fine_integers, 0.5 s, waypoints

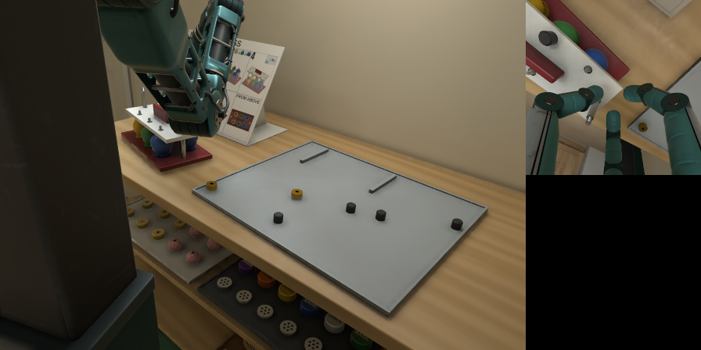R 550 151 159, 3 8 -100, -35 -93 -8, 28, tips 0 -22 152, 19 11 152, -20 11 152. Base. Camera -317 -308 468, 84 28 -47, 33 -94 3
55004,15104,15913,-30103,5454,-196,2840,0,-2237,15230,1945,1123,15204,-1963,1133,15211,0,0,0

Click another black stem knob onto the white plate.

43633,-70,11813,-27592,14172,-245,2847,0,-2187,15219,1883,1072,15234,-1894,1135,15229,-12,3,0
